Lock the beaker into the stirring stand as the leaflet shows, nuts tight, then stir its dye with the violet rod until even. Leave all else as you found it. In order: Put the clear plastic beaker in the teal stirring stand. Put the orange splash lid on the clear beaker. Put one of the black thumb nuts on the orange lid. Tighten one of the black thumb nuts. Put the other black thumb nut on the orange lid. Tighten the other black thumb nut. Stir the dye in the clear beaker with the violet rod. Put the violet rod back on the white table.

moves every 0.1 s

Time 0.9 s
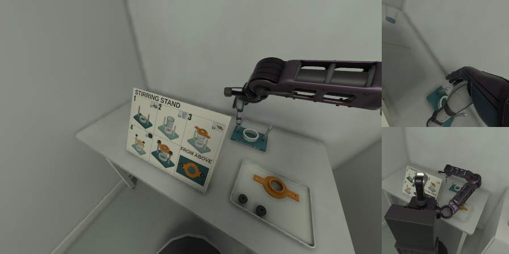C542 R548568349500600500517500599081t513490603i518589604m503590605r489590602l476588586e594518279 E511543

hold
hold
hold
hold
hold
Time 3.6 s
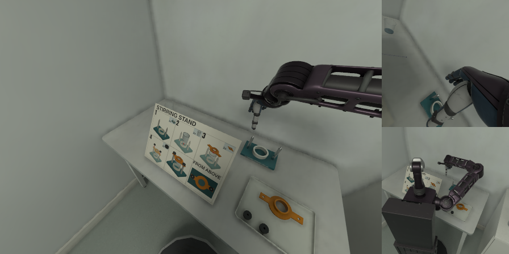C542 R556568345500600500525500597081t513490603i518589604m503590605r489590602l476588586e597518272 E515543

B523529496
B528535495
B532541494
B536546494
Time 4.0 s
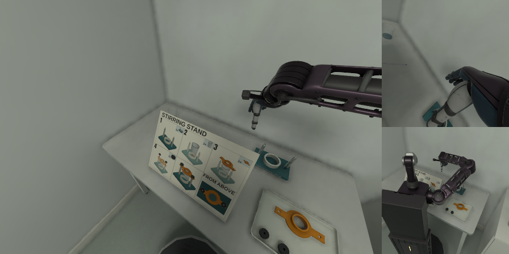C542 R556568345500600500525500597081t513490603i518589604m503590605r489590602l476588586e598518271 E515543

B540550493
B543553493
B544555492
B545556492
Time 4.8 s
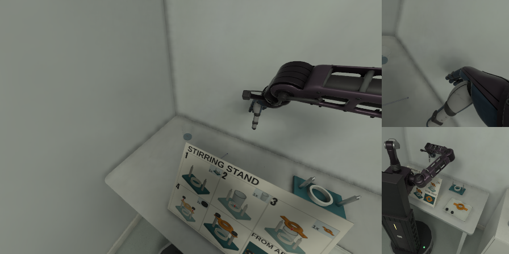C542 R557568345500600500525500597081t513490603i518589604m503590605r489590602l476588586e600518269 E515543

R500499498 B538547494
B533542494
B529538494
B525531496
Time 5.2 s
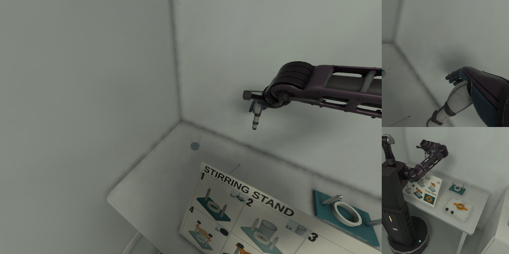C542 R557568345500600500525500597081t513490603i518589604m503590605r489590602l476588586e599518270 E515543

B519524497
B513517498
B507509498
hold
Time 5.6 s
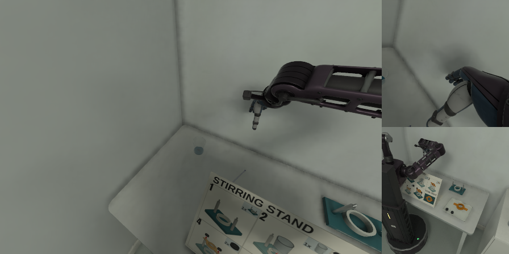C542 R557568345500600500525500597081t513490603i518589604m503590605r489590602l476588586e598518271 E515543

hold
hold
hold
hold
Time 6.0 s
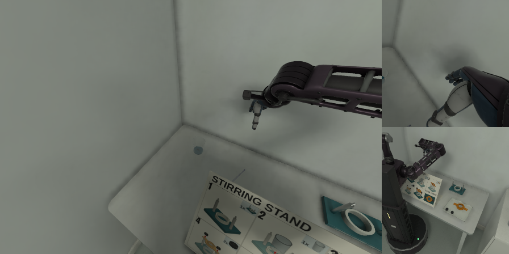C542 R557568345500600500525500597081t513490603i518589604m503590605r489590602l476588586e597518272 E515543

hold
hold
E498500
E482501
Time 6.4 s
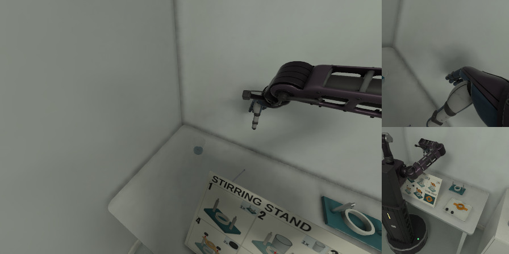C542 R556568345500600500524500597081t513490603i518589604m503590605r489590602l476588586e597518273 E515543

E453503
E417506
E388508
E373509
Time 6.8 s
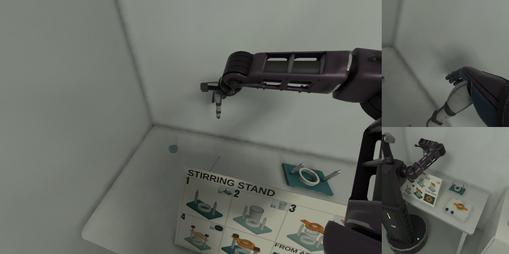C544 R517568357500600500491500600081t513490603i518589604m503590605r489590602l476588586e579518302 E495544

E376508
E396507
E431504
hold
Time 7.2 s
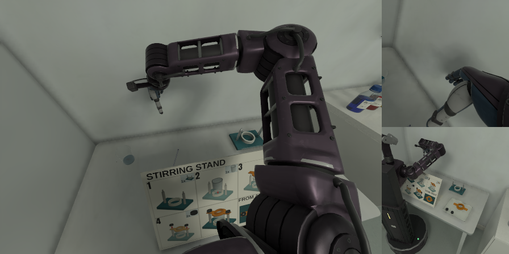C545 R465567353500600500451500587081t513490603i518589604m503590605r489590602l476588586e545517328 E472546

hold
hold
hold
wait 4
Ri501500500r500487501l500496502
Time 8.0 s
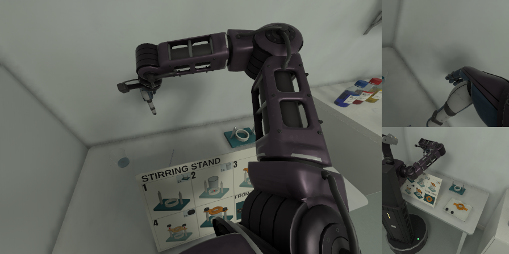C545 R462567352500600500449500586081t513490603i518589604m503590605r489590602l476588586e542517329 E470546

Ri502500500m501500500r500463494l502476506
Rm502500500r502448471l505451493
Rr502459456l506450469
Rr502483464l504472462
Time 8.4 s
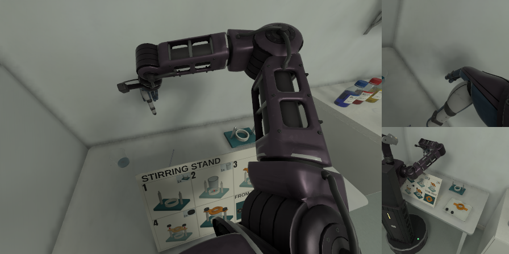C545 R462567352500600500449500586081t513490603i520589604m505590605r491536576l481539579e542517329 E470546

Rr501497483l501494472
hold
R498500498r500500496l500500496
R487501493500494500500l500500498
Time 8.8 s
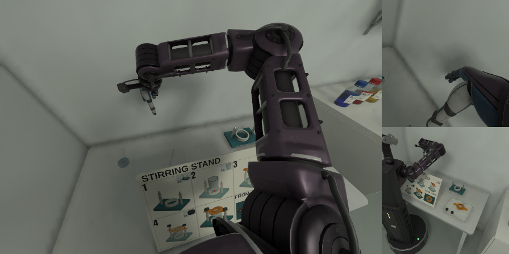C545 R462567352500600500449500586081t513489603i520589604m505590605r492534558l482533551e542517329 E470546

R472503487500486500500
R459513483500480500500
R453526480500478500500
R453537480500477500500
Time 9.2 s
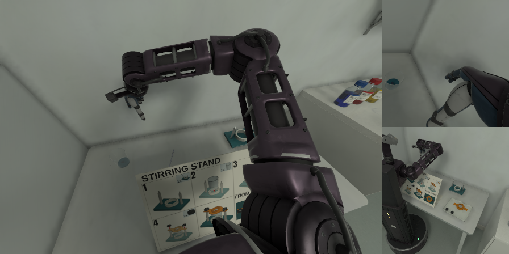C545 R448573346500600499430501571081t513489603i520589604m505590605r492534556l482533550e531520331 E470546

R455542480501478500500
R457545481501479501500e464525503
R460546482500480501500
R462548483500481501500
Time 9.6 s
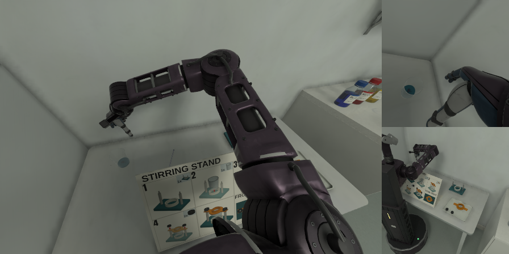C545 R430590339501600500412501547081t513489603i520589604m505590605r492534556l482533550e516531332 E470546

R465550485500483501500
R469548486500485501500
R474545488500487501500
R484529492501492501500
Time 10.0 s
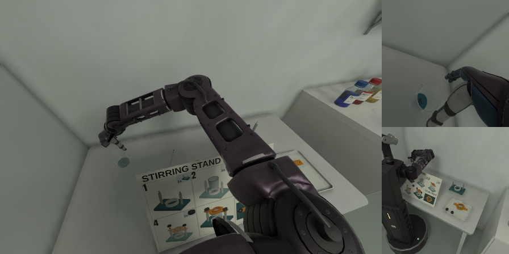C545 R417610333500600499404501527081t513489603i520589604m505590605r492534556l482533550e504545330 E470546

R493513496
hold
R500500499500500500500
hold
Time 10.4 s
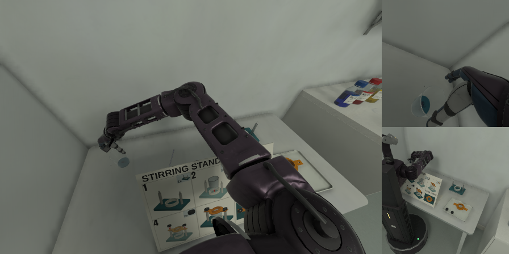C545 R416613332500600500403500524081t513489603i520589604m505590605r492534556l482533550e502548329 E470546

hold
R501513500
R502525500
R502528500
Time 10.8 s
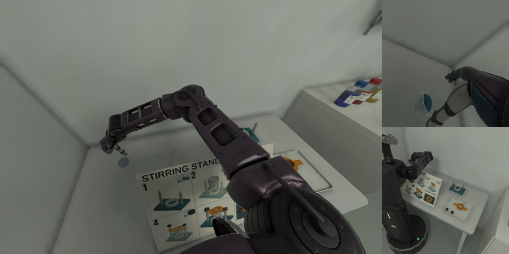C545 R416618333500600500403500524081t513489603i520589604m505590605r492534556l482533550e502551329 E470546

R501522499
R500515499
R500511499
R500506499
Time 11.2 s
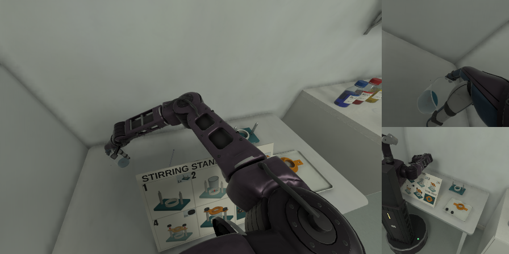C545 R416626333500600500403500524081t513489603i520589604m505590605r492534556l482533550e501555329 E470546

hold
hold
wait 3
R500499498
hold
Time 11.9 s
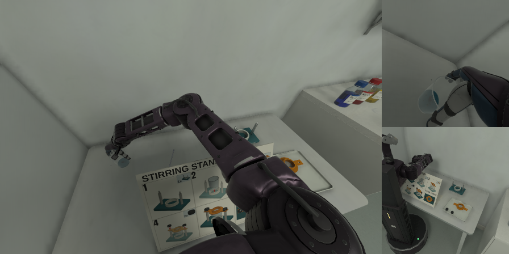C545 R416626333500600500403500524081t513489603i520589604m505590605r492534556l482533550e501556329 E470546

hold
hold
Rt500505501i500492501m500495500
hold
Ri500493501m500495500
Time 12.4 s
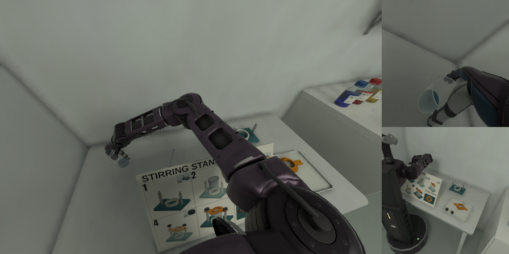C545 R416626333500600500403500524077t513494604i520581605m505585605r492534556l482533550e501556329 E470546

Rt500506500i500495500m500495500
R500499499t500506500i500495500m500495500
Rt500506500m500495500
Rt500506500i500496500m500495500
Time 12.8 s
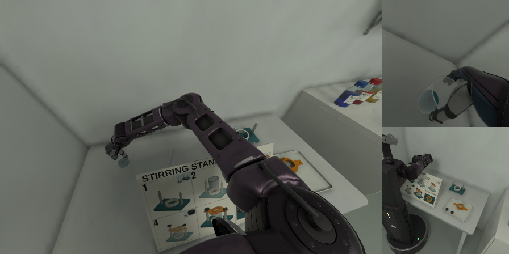C545 R416626333500600500403500524065t513500604i520576605m505579605r492534556l482533550e501556329 E470546

Rt500506500i500496500m500495500
Rt500506500i500496500m500495500
Rt500501500i500501500m500495500
Rm500495500
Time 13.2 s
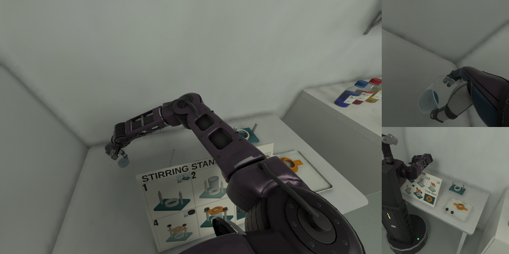C545 R416626333500600500403500524060t513502604i520576605m505575605r492534556l482533550e501556329 E470546

Rt500505500i500498500m500499500
Rt500513500i500494500m500497499r500500498l501500498
Rt501519499i500492500m500494499
R504493500500501500500i500492500m500492499r500500497
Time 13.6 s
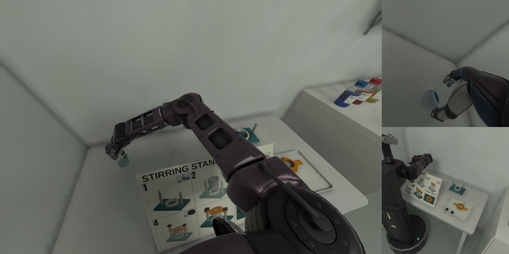C545 R417626333500600500403500524058t513505604i520575605m505575605r492534554l482533549e501556329 E470546

R512481502500503500500t501517499i499491500m500491499l501500498
R526470506500506500500i499490500r500500498
R540467509500509500500r500500498l500500498
R550467512500511500500m500492499r500500498l500500498
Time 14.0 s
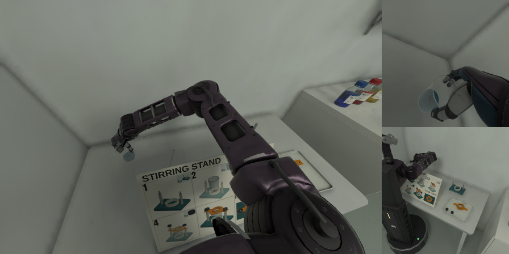C545 R429615336500600500406499533057t513505604i520575605m505574605r492534552l483533546e511548333 E470546

R553468512500511500500
R553471513500512499500r500500498l500500498e552477505
R554474513499513499500e552480501
R556477513499514499500e554484497
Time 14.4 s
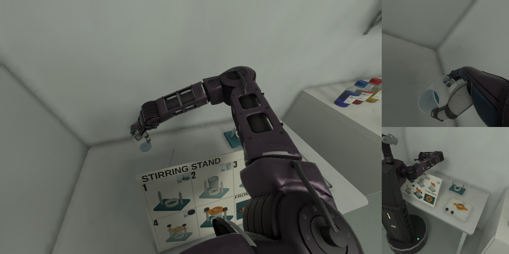C545 R450603342499600500413499549057t513505604i520575605m505574605r492534549l482533544e533540336 E470546

R558480513500514499500r500501498l500501499e556490494
R560483514500515499500e555494490
R559485514500515499500e554496486
R560487514499515499500e553500482
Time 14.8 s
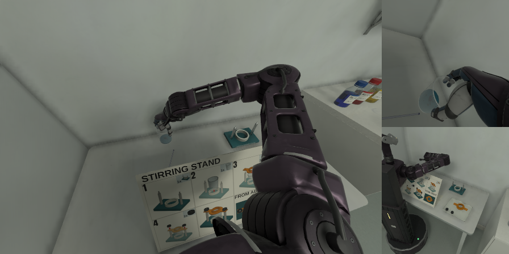C545 R474596348499600501425499566057t513505604i520575605m505574605r492535548l482534544e555537332 E470546

R559488514499515499500e554501478
R560490515500516499500e552504475
R561491515500516499500
R560492515500516499500
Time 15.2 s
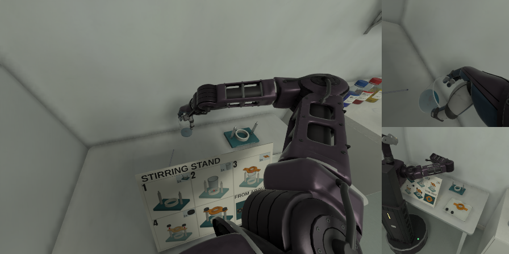C545 R499592355499600500441499581057t513505604i520575605m505574605r492535548l482534544e576538323 E470546

R561493515500517499500
R561494514500517499500
R560494514500517499500
R560495515500517500500
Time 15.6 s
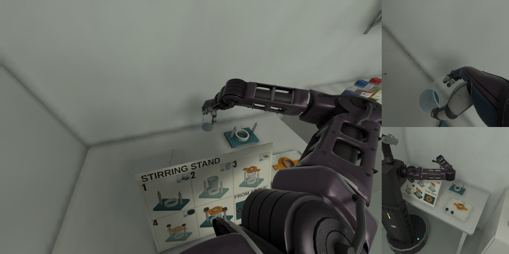C545 R523590362500600500462500592057t513505604i520575605m505574605r492535548l482534544e591545310 E470546

R560496515500517500500
R561497515500517499500
R560498515500518499500
R560499515500518499500e511513479
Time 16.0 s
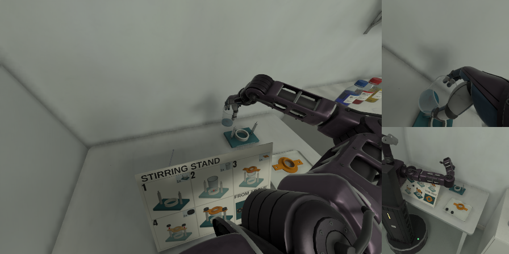C545 R548589368499600500486500599057t513505604i520575605m505574605r492535548l482534544e600551299 E470546

R561499515500519499500e509513482
R558501514500518499500e507511485
R552503512500517499500e504506491
R537502509500513499500e502503495
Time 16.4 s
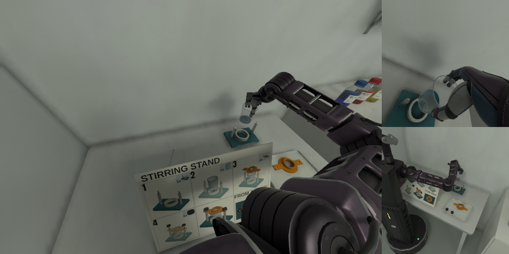C545 R571589374500600500510500599057t512505604i520575605m505574605r492535548l482534544e603556293 E470546

R518501504
hold
hold
Rt502517499r500501499l500501499
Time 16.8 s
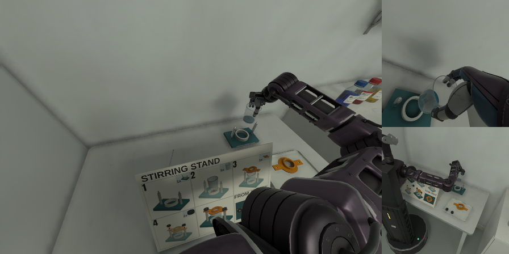C545 R574590375500600500513500599057t513505604i520575605m505574605r492535548l482534544e603556292 E470546

hold
hold
R498499500
hold
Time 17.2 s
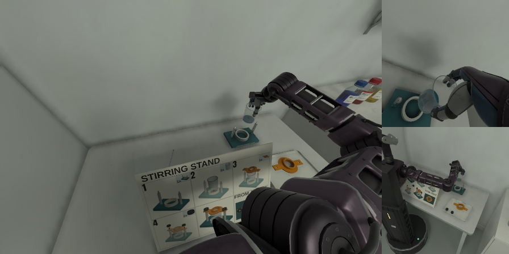C545 R573590375500600500513500599057t513505604i520575605m505574605r492536547l482535543e603556293 E470546

R498499500
hold
hold
hold
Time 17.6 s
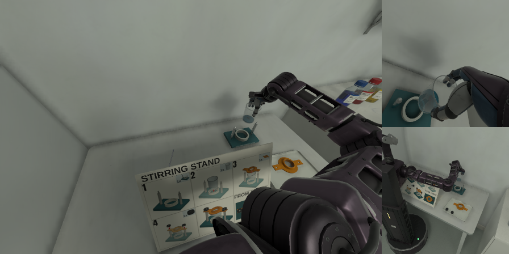C545 R573590375500600500513500599057t513505604i520575605m505574605r492536547l482535543e603556293 E470546

R499515499
R499530498
R500540498
R500541498
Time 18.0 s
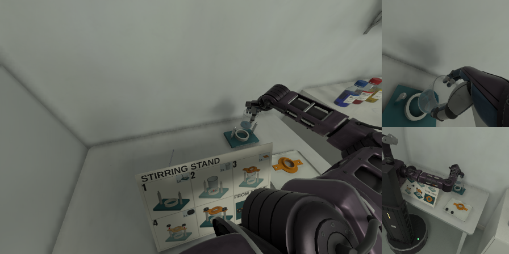C545 R574602375500600500513500599057t513505604i520575605m505574605r492536547l482535543e603556292 E470546

R499539499
R499535499
R499526499
R499519499
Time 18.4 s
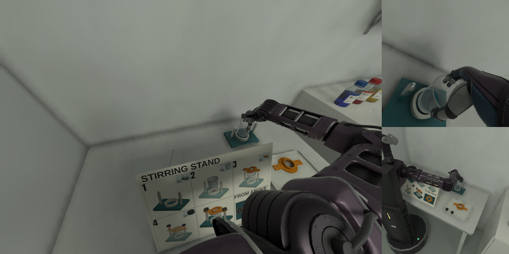C545 R573615374500600500513500599057t513505604i520575605m505574605r492536547l482535543e603556293 E470546

R499513499
R499512499
R499512499
R499512500
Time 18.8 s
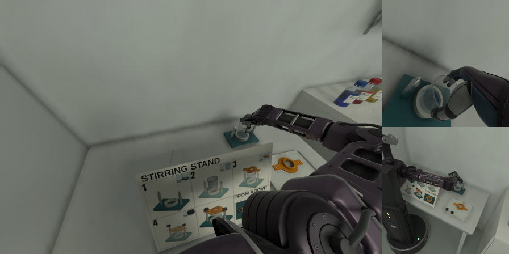C545 R573621374500600500513500599057t513505604i520575605m505574605r492536547l482535543e602555294 E470546

R499507500
hold
hold
hold
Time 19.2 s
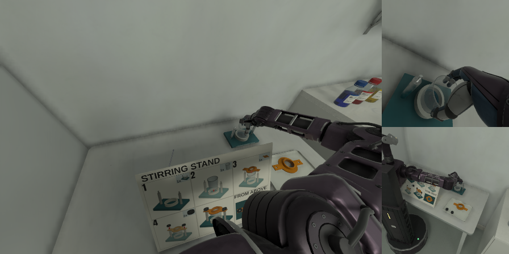C545 R573622374500600500513500599057t513505604i520575605m505574605r492536547l482535543e602555295 E470546

Rt500509500i499495500m500496500
Rt499500500i500500501m500499500
Rt500498500i500502500m500502500
Rt500496500i500504500m500504500
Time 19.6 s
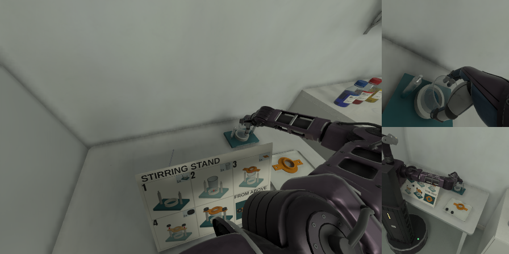C545 R573622374500600500513500599061t513503604i520577605m505576605r492536547l482535543e602555295 E470546

Rt500490500i500510500m500510500r500500501l500500501
Ri500507500r500497503l500498504
Rr500499505l500499503
Rt500499500i500499500r500499503l501499505
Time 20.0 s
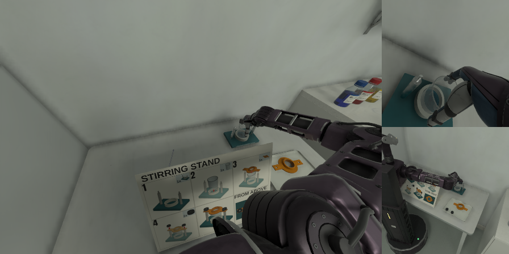C545 R573622374500600500513500599079t513493604i520583606m505585605r492534551l482534546e602555295 E470546

R499490499i500501499r500500502
R499474499i500502498r500501503l501499503
R498456498500505500500i500503498r500501503
R496445496500514500500l500500501
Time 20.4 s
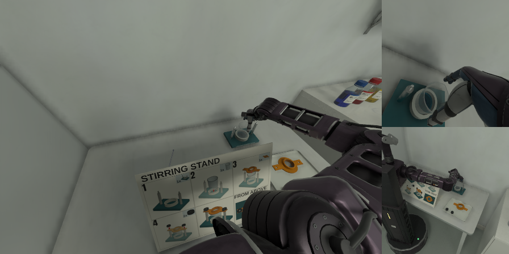C545 R573610374500600500518500598077t513494604i520582607m505585605r492535554l482533549e603555293 E470546

R500452490500524500500i500503499r500500501l500500501
R510469482499531500500
R518488476499532500500r500499501e504495493
R523501475500528500500e506486490
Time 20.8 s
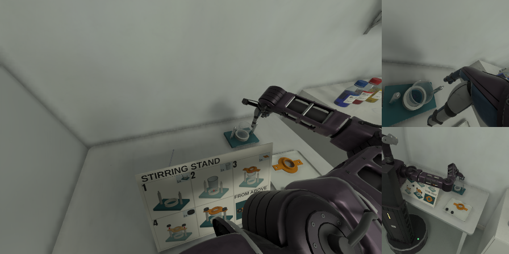C545 R578599366499600500556500583077t513494604i519581607m505585605r492534555l482533550e604554291 E470546

R524508475500525500500
R527512474499525499500
R533517469499528499500e504473486
R540523463499530499500e504472485
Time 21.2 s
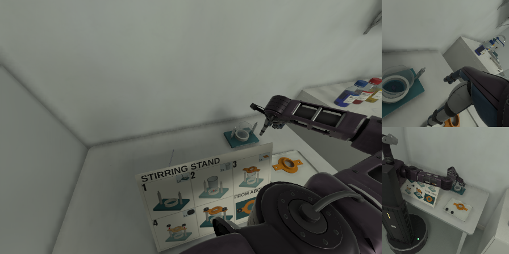C545 R591605355500600500582500557077t513494604i519581607m505585605r492534555l482533550e606546285 E470546

R543525461500529500500e502473486
R544527462500526500500e499472491
R544529463500523500500e498476494
R542528466500520499500
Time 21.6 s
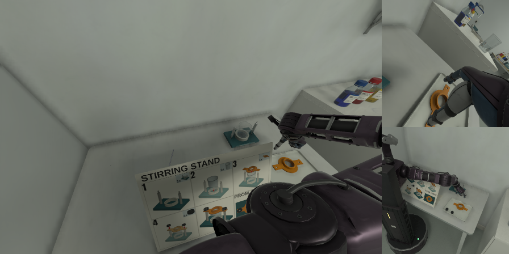C545 R610616340499600500597501524077t513494604i519581607m505585605r492534555l482533550e606535281 E470546

R538527469499517499500
R530522475499513500500
R516512486500507500500
hold
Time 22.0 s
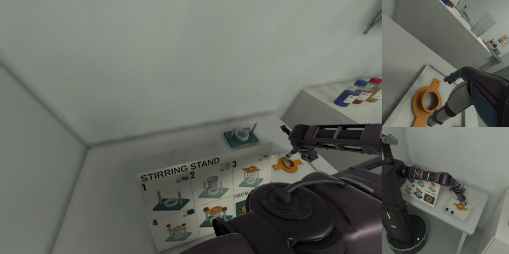C545 R620624332499600500600501509077t513494604i519581607m505585605r492534555l482533550e606534280 E470546

hold
hold
R498514500t500504500m500496500
R498527500t500506500i501501499m500495500
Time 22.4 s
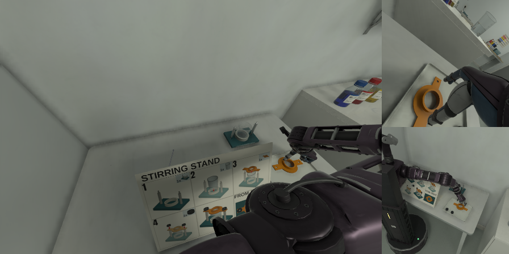C545 R620627332499600500600500509074t513496605i519581607m505583605r492534555l482533550e606535281 E470546

R498529500i501501499m500494500
R498522500i500502499
R498515499i500503498
R499511499i500503498
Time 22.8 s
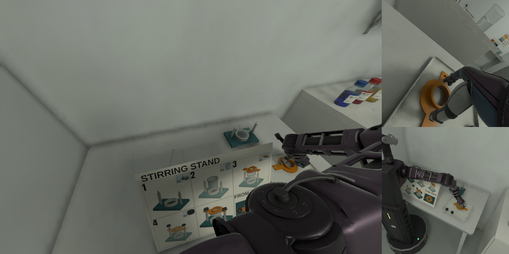C545 R620636331500600500600500509067t513500604i519579607m505579605r492534555l482533550e605539287 E470546

R499506500t500503500i500507498m500499500
Rt500508501i500504499m500496500r500500499l500500499
Rt499500500i500503498m501500500r499500500l500501500
Rt500498500i501501499m500501500l500500501
